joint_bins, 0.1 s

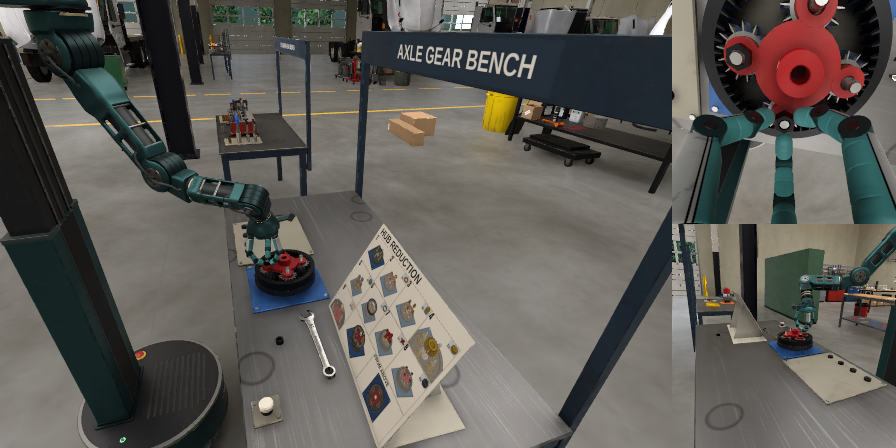R joints 35 29 60 38 -100 74, 480 -199 97, 2 -1 -100, -28 -96 1, 23, tips 0 -20 152, 17 10 152, -17 10 152. Torso joints 842. Base. Camera 400 -1092 708, 28 83 -49, 95 -31 2

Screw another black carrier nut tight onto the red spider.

124 140 105 110 117 85 45 128 128 128 129 128 128 127 128 128 128 128 128 128
